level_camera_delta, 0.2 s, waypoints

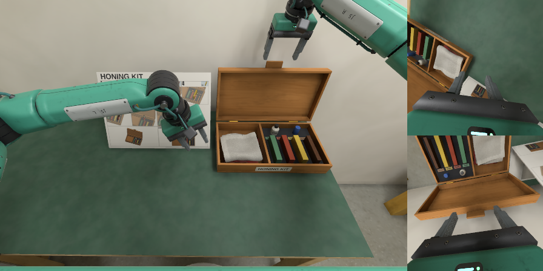R 254 297 613, -1 99 17, -100 -1 0, 87. L -23 449 366, 31 95 7, -91 32 -27, 49. Base. Head 0 48. Camera 1435, 0 75 66, 100 0 0

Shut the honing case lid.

R500498529501500500500 L474493494501523498500 B500500500
